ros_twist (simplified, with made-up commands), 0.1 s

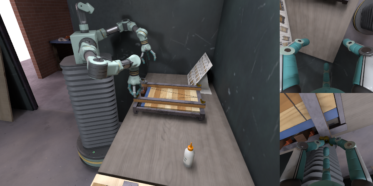R 333 -393 132, 0 0 -100, -97 -25 0, 18, tips 0 -15 145, 17 8 146, -15 8 145. L 547 33 240, 23 -8 -97, -93 -31 -20, 100, tips 0 58 147, 51 -29 146, -50 -29 147. Base. Camera 186 -1344 663, 16 86 -48, 98 -20 -3

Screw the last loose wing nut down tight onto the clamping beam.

right_twist: {linear: {x: 0.013, y: 0.008, z: 0.000}, angular: {x: 0.00, y: 0.00, z: -1.31}}
right_gripper: {position: 0.020}
right_thumb: {thumb_x: 0.000, thumb_y: 0.000, thumb_z: 0.000}
right_index: {index_x: 0.000, index_y: 0.000, index_z: 0.000}
right_middle: {middle_x: 0.000, middle_y: 0.000, middle_z: 0.000}
left_twist: {linear: {x: 0.000, y: 0.000, z: 0.000}, angular: {x: 0.00, y: 0.00, z: 0.00}}
left_gripper: {position: 0.100}
left_thumb: {thumb_x: 0.000, thumb_y: 0.000, thumb_z: 0.000}
left_index: {index_x: 0.000, index_y: 0.000, index_z: 0.000}
left_middle: {middle_x: 0.000, middle_y: 0.000, middle_z: 0.000}
cmd_vel: {linear: {x: 0.000, y: 0.000}, angular: {z: 0.00}}
